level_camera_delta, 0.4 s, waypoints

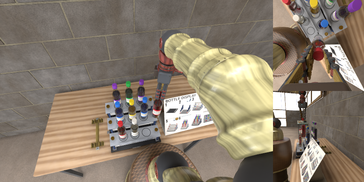R 123 493 388, 1 100 1, 26 -1 96, 27. Base. Camera 1716, 0 77 64, 100 0 0

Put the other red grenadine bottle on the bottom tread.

R450610455499484501489 B500500500
